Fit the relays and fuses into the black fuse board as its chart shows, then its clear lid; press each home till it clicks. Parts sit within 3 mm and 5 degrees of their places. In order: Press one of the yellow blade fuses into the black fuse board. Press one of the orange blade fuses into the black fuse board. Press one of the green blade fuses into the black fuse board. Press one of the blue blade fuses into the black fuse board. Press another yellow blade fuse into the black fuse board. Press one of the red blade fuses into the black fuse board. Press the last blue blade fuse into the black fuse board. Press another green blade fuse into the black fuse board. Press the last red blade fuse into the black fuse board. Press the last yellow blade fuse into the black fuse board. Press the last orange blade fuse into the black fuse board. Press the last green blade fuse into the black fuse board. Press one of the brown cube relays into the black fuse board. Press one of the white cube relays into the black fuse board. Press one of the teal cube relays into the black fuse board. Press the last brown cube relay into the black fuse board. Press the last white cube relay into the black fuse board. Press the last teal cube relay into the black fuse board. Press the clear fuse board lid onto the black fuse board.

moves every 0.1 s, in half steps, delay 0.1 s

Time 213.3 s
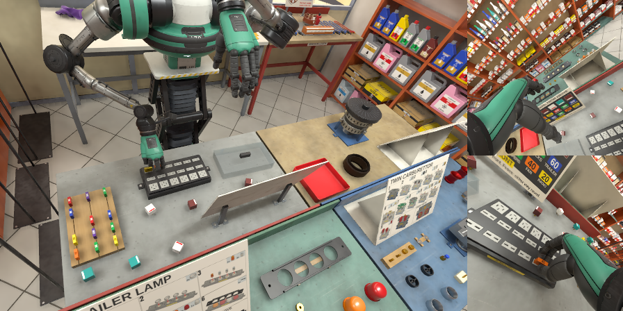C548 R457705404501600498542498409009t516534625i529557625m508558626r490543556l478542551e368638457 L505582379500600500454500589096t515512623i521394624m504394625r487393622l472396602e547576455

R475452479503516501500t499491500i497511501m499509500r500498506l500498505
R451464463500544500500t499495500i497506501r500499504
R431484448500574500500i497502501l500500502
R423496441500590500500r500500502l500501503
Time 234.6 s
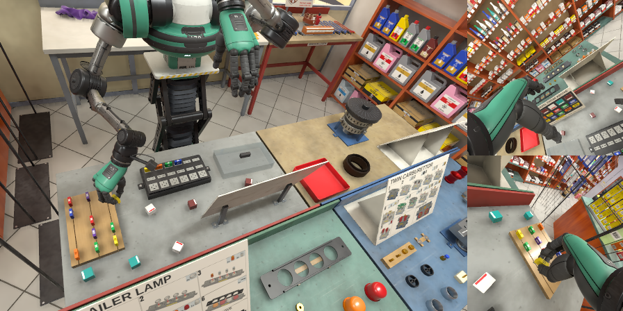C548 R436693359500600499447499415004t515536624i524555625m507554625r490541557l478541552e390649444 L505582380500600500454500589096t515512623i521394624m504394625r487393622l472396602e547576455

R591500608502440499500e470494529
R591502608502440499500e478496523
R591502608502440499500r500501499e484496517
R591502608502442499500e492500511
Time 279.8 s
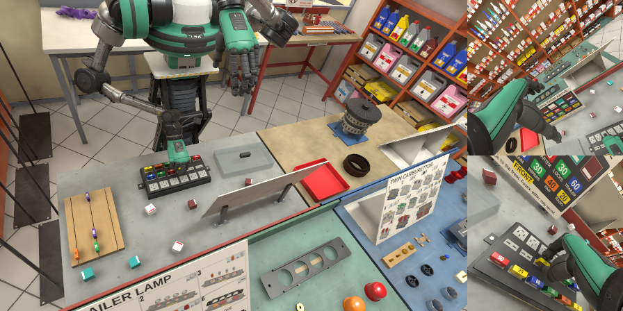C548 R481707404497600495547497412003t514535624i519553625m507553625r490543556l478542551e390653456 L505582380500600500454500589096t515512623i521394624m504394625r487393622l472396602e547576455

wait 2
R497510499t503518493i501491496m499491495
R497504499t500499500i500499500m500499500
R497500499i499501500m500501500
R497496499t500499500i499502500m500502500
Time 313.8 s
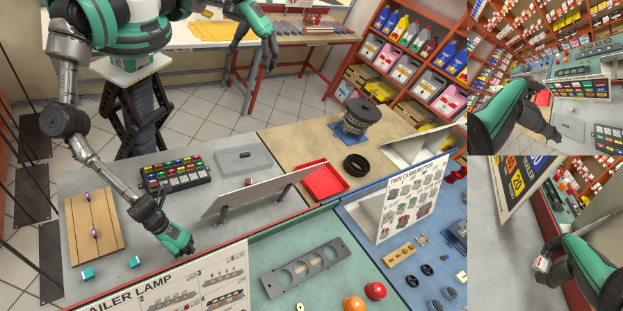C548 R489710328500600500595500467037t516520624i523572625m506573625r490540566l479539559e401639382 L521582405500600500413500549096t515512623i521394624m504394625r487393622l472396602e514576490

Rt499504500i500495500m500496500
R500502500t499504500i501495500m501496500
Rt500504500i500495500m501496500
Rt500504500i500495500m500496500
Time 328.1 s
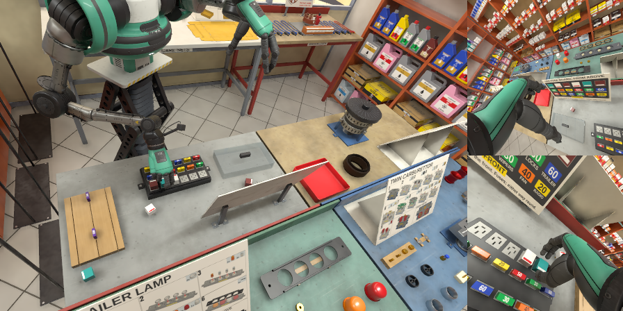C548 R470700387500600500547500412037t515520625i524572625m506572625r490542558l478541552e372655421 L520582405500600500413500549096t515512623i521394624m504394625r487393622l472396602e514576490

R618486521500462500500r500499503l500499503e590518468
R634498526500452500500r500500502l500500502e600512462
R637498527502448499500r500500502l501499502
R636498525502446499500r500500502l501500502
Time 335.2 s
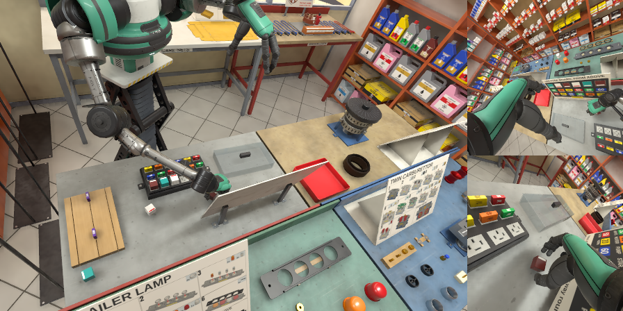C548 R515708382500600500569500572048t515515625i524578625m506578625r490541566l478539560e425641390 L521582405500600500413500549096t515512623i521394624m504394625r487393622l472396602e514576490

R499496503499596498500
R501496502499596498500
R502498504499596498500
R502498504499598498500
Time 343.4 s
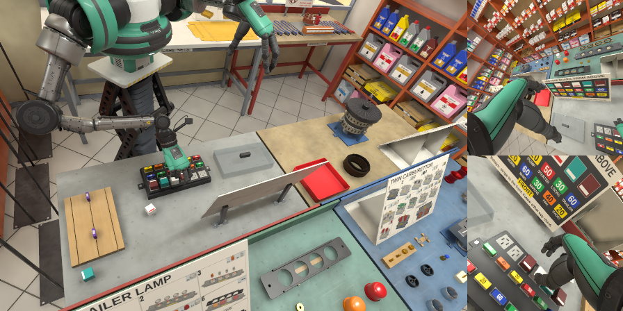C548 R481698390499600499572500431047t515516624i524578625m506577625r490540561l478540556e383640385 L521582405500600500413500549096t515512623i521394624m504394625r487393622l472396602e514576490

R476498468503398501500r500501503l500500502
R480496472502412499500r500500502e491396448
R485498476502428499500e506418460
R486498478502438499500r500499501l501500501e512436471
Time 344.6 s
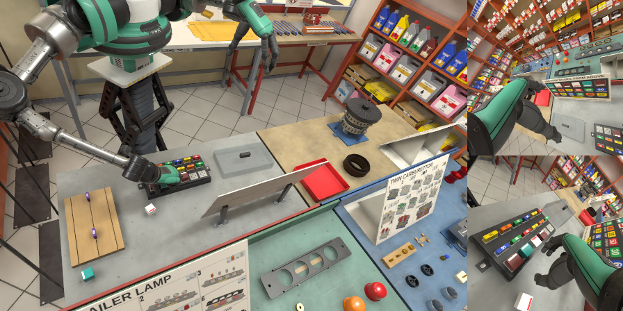C548 R470697376500600499568501573048t515515624i524578625m506578625r490540566l479539559e382610367 L521582405500600500413500549096t515512623i521394624m504394625r487393622l472396602e514576490

R477500469501396502500
R477500469498396501500e577526500
R477500469499396503500e576516502
R478500467499394503500e574508503
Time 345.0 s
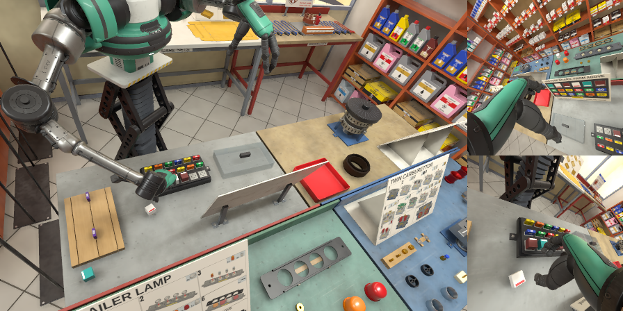C548 R465697369501600500502500600048t515515624i524578625m506578625r490540566l479539559e394617367 L521582405500600500413500549096t515512623i521394624m504394625r487393622l472396602e514576490

R475506466499398503500e565504504
R473516462497402504500e550500505
R476526468497426504500
R486532478497460504500
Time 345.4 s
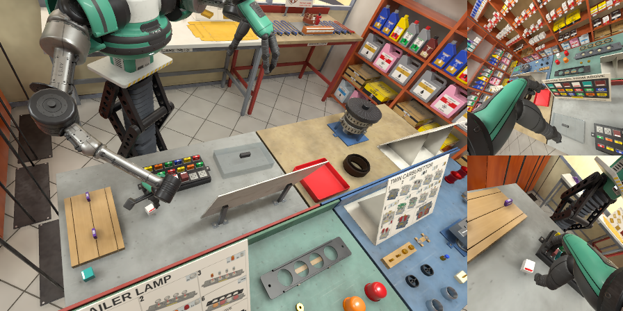C548 R460699362501600501437500577048t515515624i524578625m506578625r490540566l479539559e406618368 L521582405500600500413500549096t515512623i521394624m504394625r487393622l472396602e514576490

R493530490
hold
hold
hold
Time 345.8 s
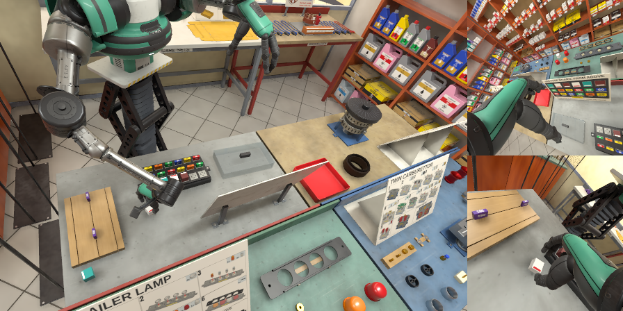C548 R459704360500600500429500571048t515515624i524578625m506578625r490540566l479539559e410620369 L521582405500600500413500549096t515512623i521394624m504394625r487393622l472396602e514576490

hold
R501510502t500505500i500495500m500495500
R501522502500502500500
R499530503t500505500i500495500m500495500
R500528500499502498500t500504500i500495500m500495500
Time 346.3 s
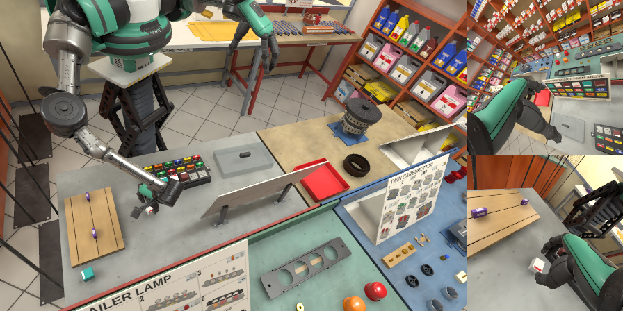C548 R459706360500600500430500571041t515519624i524574625m506575625r490540566l479539559e411621370 L521582405500600500413500549096t515512623i521394624m504394625r487393622l472396602e514576490

R500520500t500504500i500495500m500495500
R500512500t500504500i500495500m500495500
R500506500t500504500i500495500m500495500
Rt500504500i500495500m500495500
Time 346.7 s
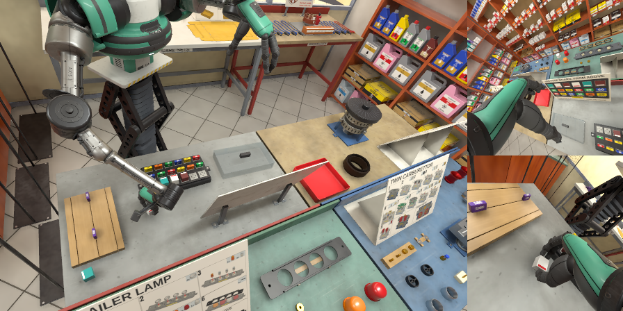C548 R459711360500600500430500572030t515523624i524568625m506568625r490540566l479539559e412623371 L521582405500600500413500549096t515512623i521394624m504394625r487393622l472396602e514576490

Rt500504500i500495500m500495500
Rt500503499i500499499m500499499
Rt501510497i499497498m500497498r500500498l500500498
Rt501517495i499494498m500494497r500500497
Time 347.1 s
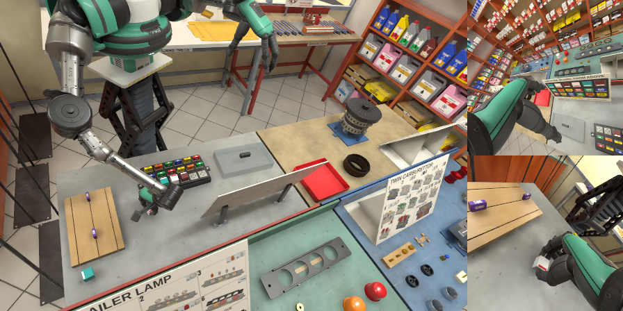C548 R459711360500600500430500572025t515525625i524565626m506565626r490540566l479539559e413623371 L521582405500600500413500549096t515512623i521394624m504394625r487393622l472396602e514576490

R498496501t501517495i499492498m500492497r500500497l501500497
R498486501t501515496r500500497
R500462500r500500497l501500498
R503438501500506500500t501515496r500500497l500500498
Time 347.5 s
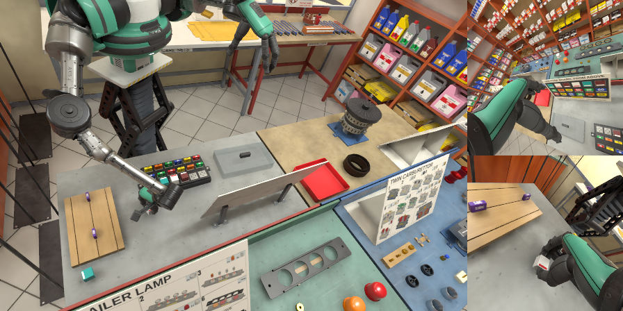C548 R459710361500600500430500572023t515527624i524565625m506565625r490540562l479539556e412623371 L521582405500600500413500549096t515512623i521394624m504394625r487393622l472396602e514576490

R510426510500536500500r500500497l500500498
R518428520500570500500
R525448530500590500500r500501497l500501498e452480487
R530472534502598499500e445480491
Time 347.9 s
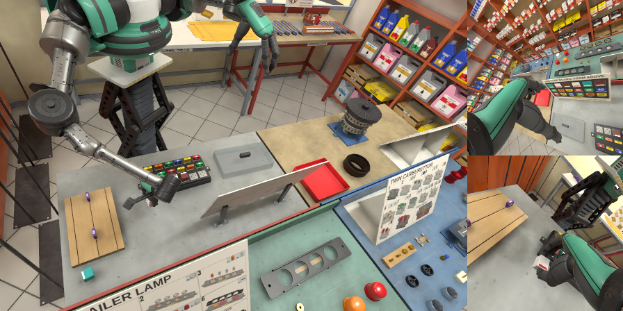C548 R462695363500600499457501590023t515527624i524565625m507565625r490540559l479540554e402617367 L521582405500600500413500549096t515512623i521394624m504394625r487393622l472396602e514576490

R533488537502600499500
R532496539502602499500r500501499l500501499
R534498538501602497500
R534500538501602497500
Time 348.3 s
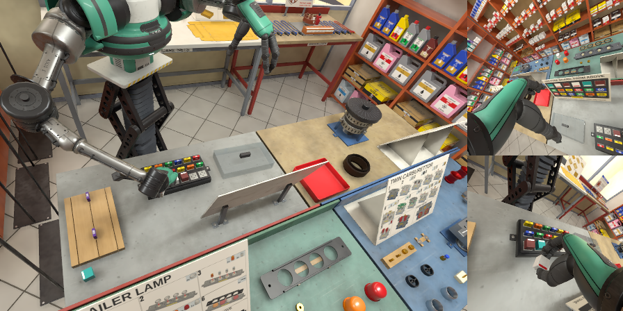C548 R467693370499600499517501599023t515527624i524565625m507565625r490541557l479541552e393614366 L521582405500600500413500549096t515512623i521394624m504394625r487393622l472396602e514576490

R533500537501598497500r499501499l500501499
R531500538500594496500
R529500532500582496500
R525500530501568497500
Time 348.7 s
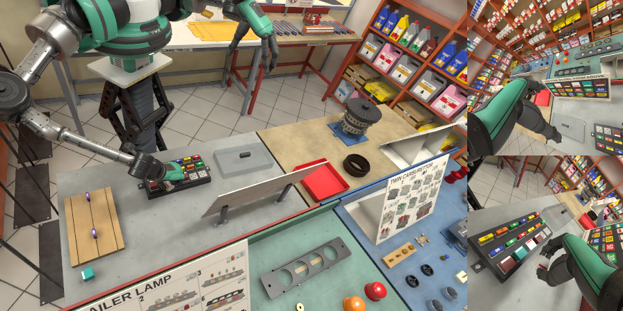C548 R475693378499600499581501559023t515527624i524565625m507565625r490542556l478542551e381609367 L520582405500600500413500549096t515512623i521394624m504394625r487393622l472396602e514576490

R521500527501560497500
R521500527501558497500
R521498527501560497500e494526510
R521498527500562500500e494550519
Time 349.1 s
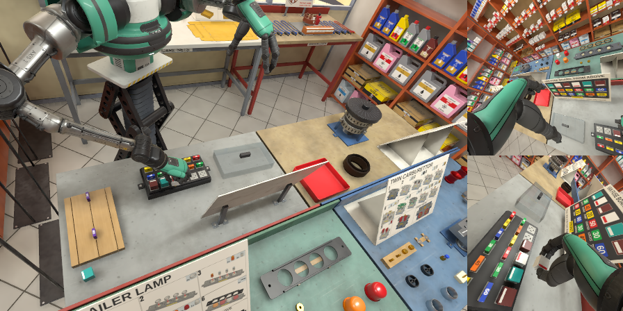C548 R479693383499600500597501524023t515527624i524565625m507565625r490542556l478542551e381609367 L521582405500600500413500549096t515512623i521394624m504394625r487393622l472396602e514576490

R521500527500568500500e500564525
R528500531497582499500e516584534
R533500537497594499500
R537500539499602498500
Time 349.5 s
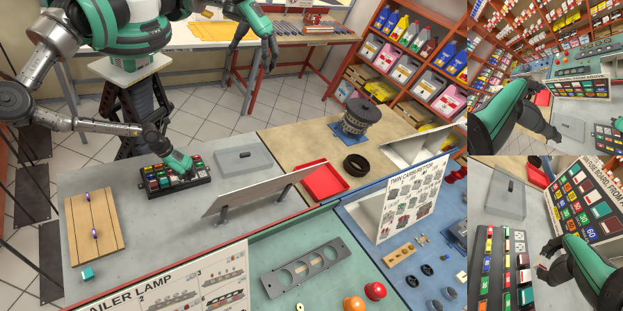C548 R484693389499600500597501476023t515527624i524565625m507565625r490542556l478542551e381621372 L520582405500600500413500549096t515512623i521394624m504394625r487393622l472396602e514576490

R537506539500600500500
R537520544498588501500
R533532541496568502500e583574576
R520538528499538503500
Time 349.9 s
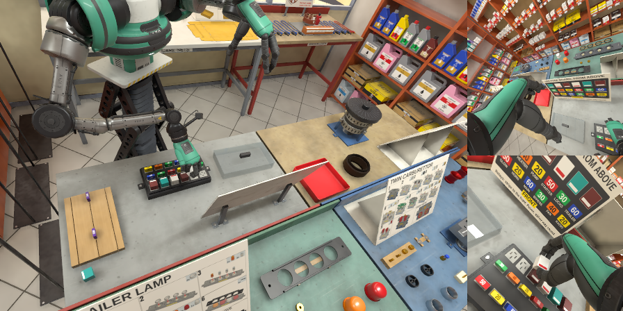C548 R491694396501600501560500420023t515527624i524565625m507565625r490542556l478542551e395643386 L521582405500600500413500549096t515512623i521394624m504394625r487393622l472396602e514576490

R507534512
R499522503
hold
R498500501
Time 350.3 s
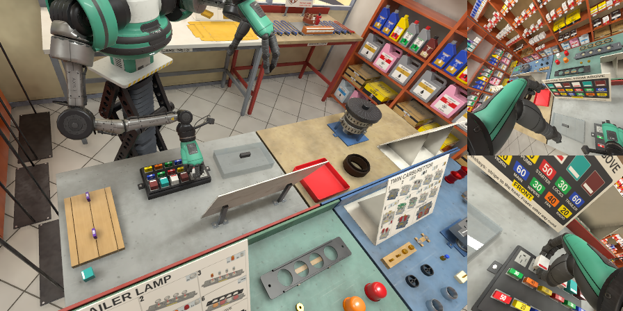C548 R494701400500600500546500411023t515527624i524565625m507565625r490542556l478542551e401649393 L521582405500600500413500549096t515512623i521394624m504394625r487393622l472396602e514576490

hold
R498500501498502501500
R498502501498504501500t502515496r500501500
R499506503498506501500
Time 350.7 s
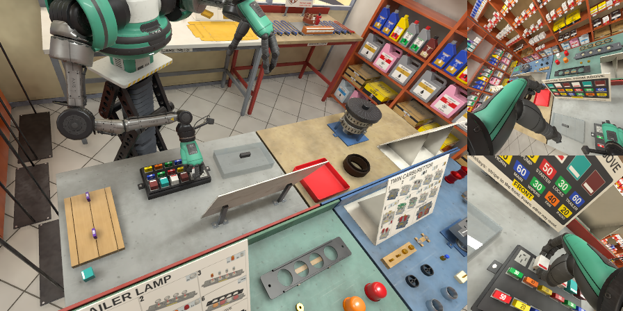C548 R494701400500600500545500411023t515527624i524565625m507565625r490542556l478542551e401649393 L521582405500600500413500549096t515512623i521394624m504394625r487393622l472396602e514576490

R498514501
R500516500
R500510500
hold
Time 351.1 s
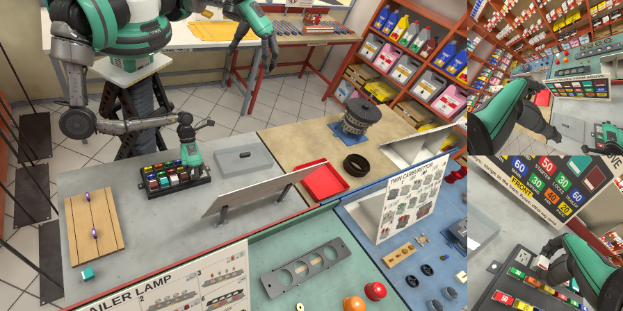C548 R494703400500600499543499410023t516527624i524565625m507565625r490543556l478542551e402650394 L521582405500600500413500549096t515512623i521394624m504394625r487393622l472396602e514576490

R498504501
hold
Rt502521494i498489497m499489496
R498506501t504532488i497483495m499484493
R498510501t504534487i498483494m499483493
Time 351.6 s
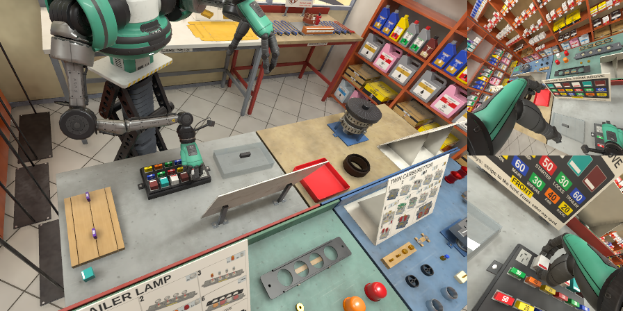C548 R494703400500600499543499410023t516527624i524565625m506565625r490543556l478542551e402650394 L521582405500600500413500549096t515512623i521394624m504394625r487393622l472396602e514576490

R498516501t504534486i498482493
R498522501i498482494
R498526501
R497530499
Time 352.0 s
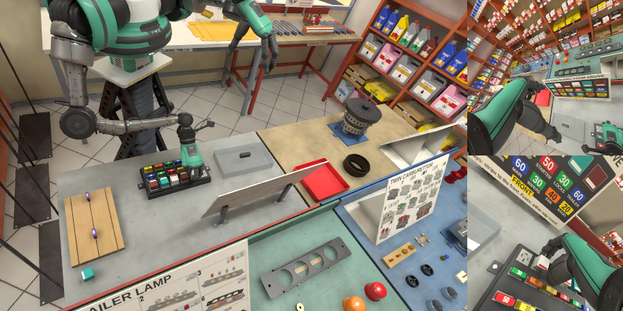C548 R494704400500600499543499410022t515527624i524564625m506564625r490543556l478542551e402650395 L520582405500600500413500549096t515512623i521394624m504394625r487393622l472396602e514576490

hold
hold
R498522501
hold
R498520501t502523493i498489497m500489496
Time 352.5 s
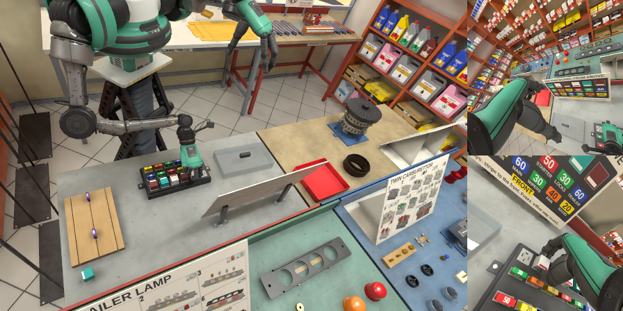C548 R494705400500600499543499410022t515527624i524564625m506564625r490543556l478542551e402650395 L520582405500600500413500549096t515512623i521394624m504394625r487393622l472396602e514576490

R498512501t501506499i500497499m500497499
R498504501t500499500i500501500m500501500
R498500501t500499500i500501500
R498496501t500498500i500501500m500501500
R498488501t500498500i500502500m500502500
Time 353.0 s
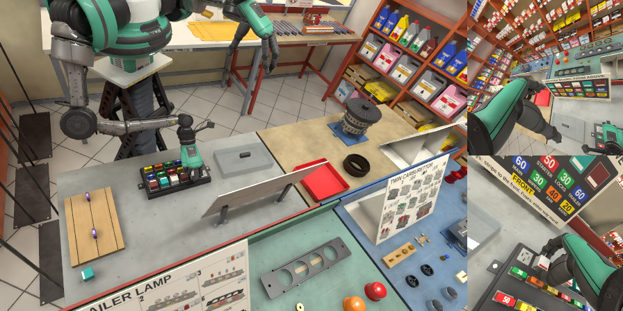C548 R494705400499600499543500410026t515525624i524566625m506566625r490543556l478542551e402650395 L521582405500600500413500549096t515512623i521394624m504394625r487393622l472396602e514576490

R495478496502500499500t500494500i500507500m500507500r500499502l500499501
R488462482502502499500t500490500i500512500m500512500r500500504l501498505
R471458459500508500500t500492500i500509500m500509500r500499504l500499503e474476468
R452472428500520500500r500497504l501498505
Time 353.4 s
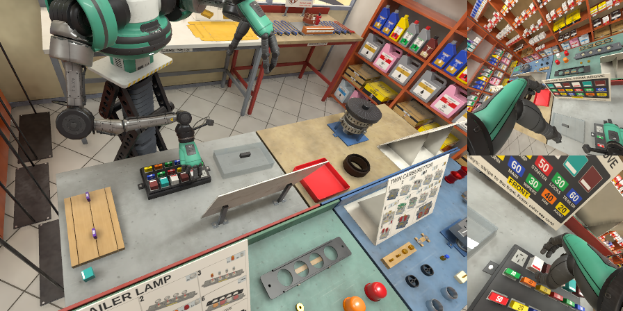C548 R492700398500600500542500409043t515517624i524576625m506576625r490542559l478541554e400649393 L521582405500600500413500549096t515512623i521394624m504394625r487393622l472396602e514576490

R436490405500532500500r500498504
R428498395500542500500r500499505l501499504
R426498395500548500500l500500502e456474478
R427498394500552500500l500500502e462474480
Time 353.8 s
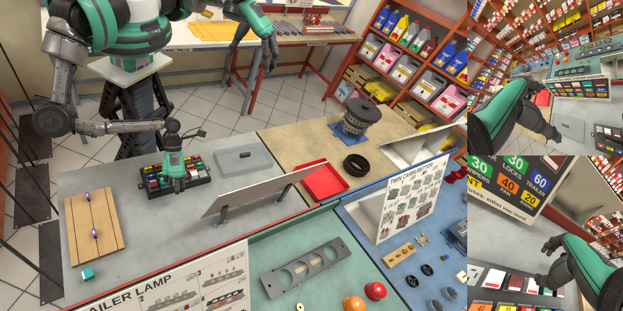C548 R479697378500600500519500402048t515515624i524578625m506578625r490540565l479539558e391644387 L521582405500600500413500549096t515512623i521394624m504394625r487393622l472396602e514576490

R428500395498552501500e468478483
R428500395498552501500
R428500395498552501500
R428498395500552500500
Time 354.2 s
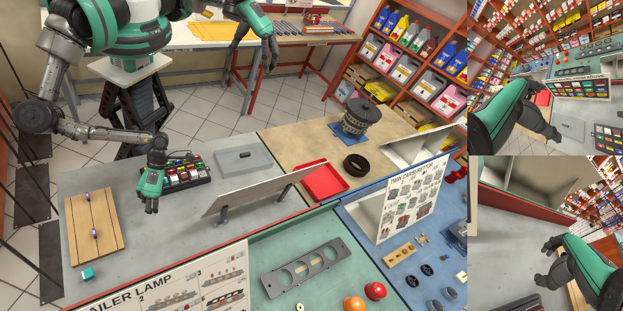C548 R464697357501600500482500402048t515515624i524578625m506578625r490540566l478539560e383639384 L521582405500600500413500549096t515512623i521394624m504394625r487393622l472396602e514576490

R428498395500550500500
R427498396500550500500e496484488
R428498395499552503500e505486488
R427496394498552501500e514490488
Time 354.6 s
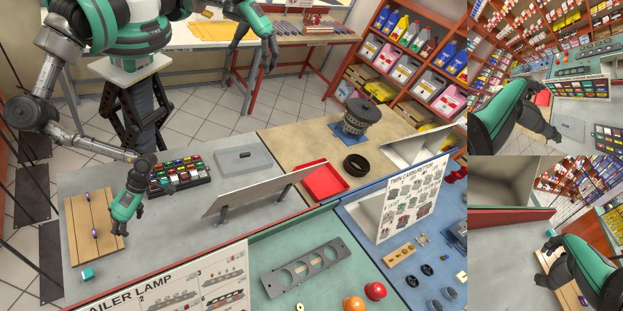C548 R449697335501600500448501415048t515515624i524578625m506578625r490540566l478539560e381636382 L520582405500600500413500549096t515512623i521394624m504394625r487393622l472396602e514576490

R429500397498550501500e521494489
R430500399498546501500
R434502406498538501500
R444512421498524501500
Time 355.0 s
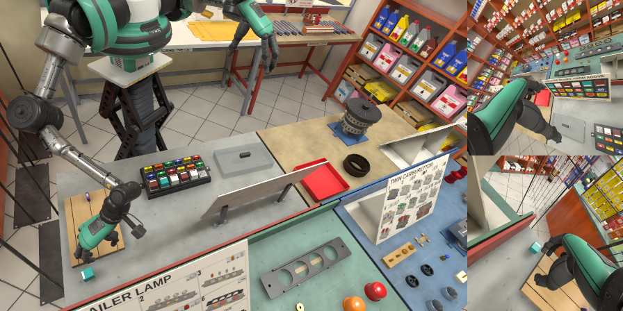C548 R434697313500600500421500438048t515515624i524578625m506578625r490540566l478539560e385634379 L521582405500600500413500549096t515512623i521394624m504394625r487393622l472396602e514576490

R460524442498512501500
R479532468
R494530489498500501500
R502518499
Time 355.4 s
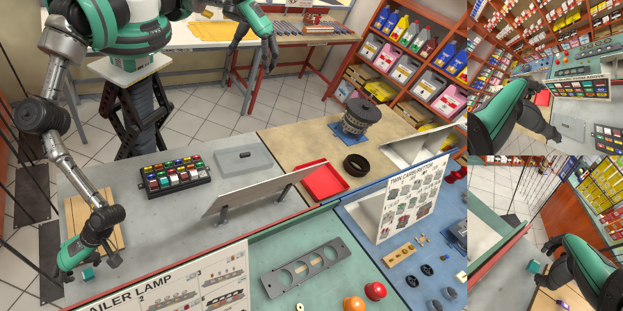C548 R426703303500600500416500445048t515515624i524578625m506578625r490540566l478539560e390633378 L521582405500600500413500549096t515512623i521394624m504394625r487393622l472396602e514576490

hold
hold
R501512502t500501500i500499500m500499500
R501524502t500505500i500495500m500495500
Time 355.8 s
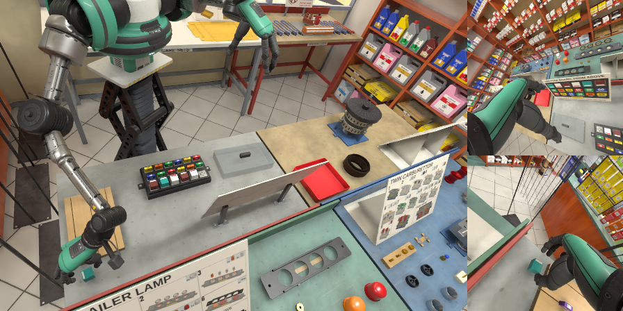C548 R427704303500600500416500445048t515515624i524578625m506578625r490540566l478539560e391634378 L521582405500600500413500549096t515512623i521394624m504394625r487393622l472396602e514576490

R501532502
R500530500t500504500i500495500m500496500
R500524500t500504500i500495500m500496500
R498516501i500495500m500496500
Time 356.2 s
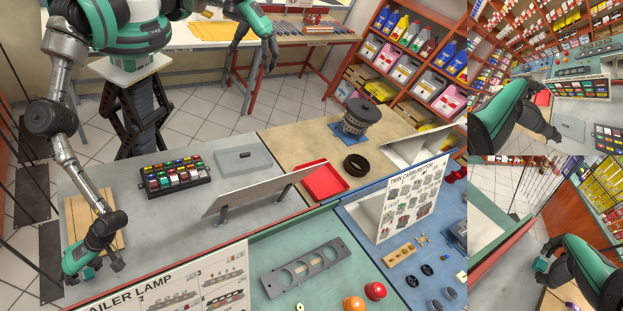C548 R427711303500600500417500445038t515520624i524572625m506573625r490540566l478539560e394636379 L521582405500600500413500549096t515512623i521394624m504394625r487393622l472396602e514576490

Rt500503500i500495500m500496500
Rt500503500i500495500m500496500
Rt500504500i500495500m500496500
Ri500495500m500496500
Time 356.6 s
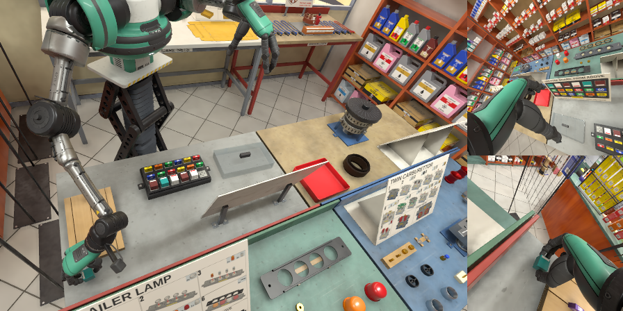C548 R427712303500600500417500445028t515523624i524566625m506567625r490540566l478539560e395636379 L521582405500600500413500549096t515512623i521394624m504394625r487393622l472396602e514576490

Rt500499500i499499500m500496500
Rm500495500
R501496502t500505499i499497499m500499499
R500488500t501513498i499493499m500498499r500500498l500501498
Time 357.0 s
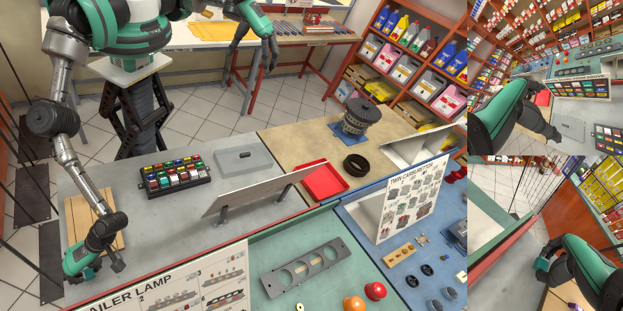C548 R427712303500600500417500445026t515523624i523564625m506563625r490540566l478539560e395636379 L521582405500600500413500549096t515512623i521394624m504394625r487393622l472396602e514576490

R500464500t501519496i499491498m500496498r500500497l501500497
R504436503500498500500i499491497m499493497r500500497l501501497
R515416519500490500500t502518496i499489497m499491497r500500497l501501497e450476488
R530412543502480499500r500500497e442474490
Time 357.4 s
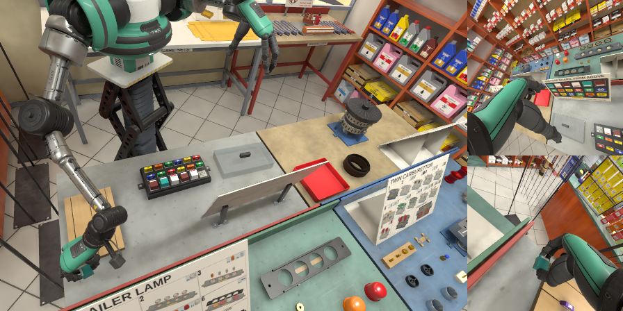C548 R427703303500600499417500444023t515526624i524563626m506564625r490540563l479540557e391635378 L521582405500600500413500549096t515512623i521394624m504394625r487393622l472396602e514576490

R552440572502466499500t502518495m500492497r500500497l500500498e448484501
R568474593503458501500r500501497l500500498e464496508
R574496605501454502500
R578500608500452500500i498489496r500501497l500501498
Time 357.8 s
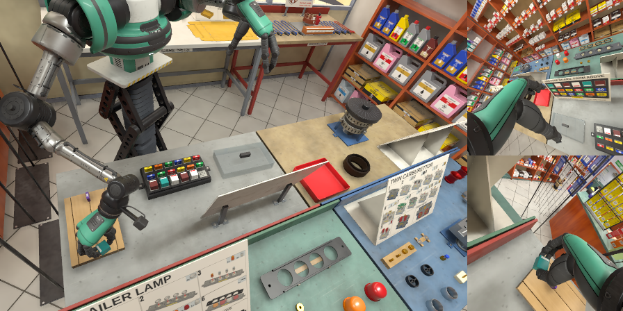C548 R438692319500600499433499426023t515525624i524563626m506564625r490541559l479540554e381631378 L520582405500600500413500549096t515512623i521394624m504394625r487393622l472396602e514576490

R578502608502452499500
R577502606503452501500
R577500606503452501500r500501499l500501499e511514508
R575502603502454499500e517514507
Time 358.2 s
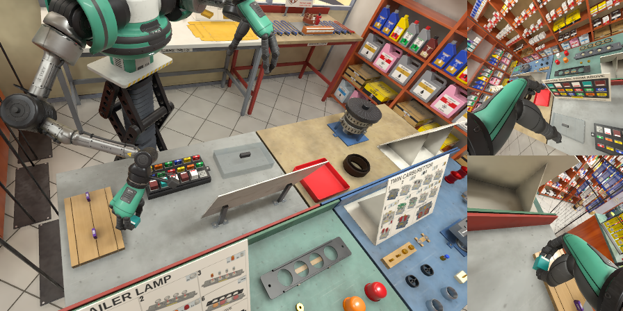C548 R454693341499600499462499407023t515525624i524562626m506564625r490541557l478541552e380634381 L521582405500600500413500549096t515512623i521394624m504394625r487393622l472396602e514576490

R569524595502456499500e517520511
R557548581502460499500
R536568551502472499500
R513574520501486497500
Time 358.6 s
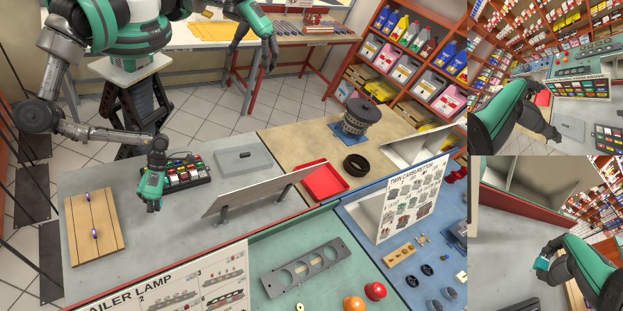C548 R467699359499600500492500400023t515525624i524562626m506564625r490542556l478542551e384638383 L521582405500600500413500549096t515512623i521394624m504394625r487393622l472396602e514576490

R502564504499494498500
R497546499
R499528498
R498516501
